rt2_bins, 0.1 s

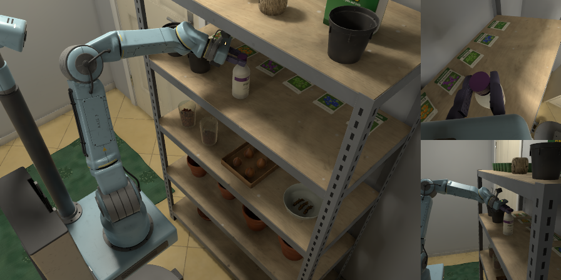R 571 11 144, 58 -74 -35, -78 -62 1, 28. Base. Camera -172 -716 901, 44 52 -73, 76 -65 -2

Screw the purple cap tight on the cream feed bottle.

0 127 128 130 128 127 121 254 128 128 128
